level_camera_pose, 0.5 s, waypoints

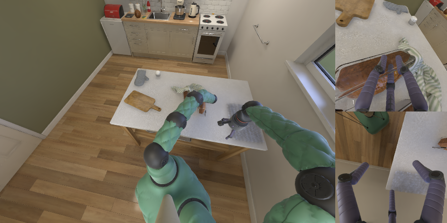R 381 662 281, 0 100 0, -57 0 82, 102. L 205 845 729, -69 47 55, 10 -69 71, 25. Camera 974, 0 84 54, 100 0 0
R595666320500600500443500582102 L551711432431547555510431571025

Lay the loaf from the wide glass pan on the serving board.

L551711432432546556511430571000
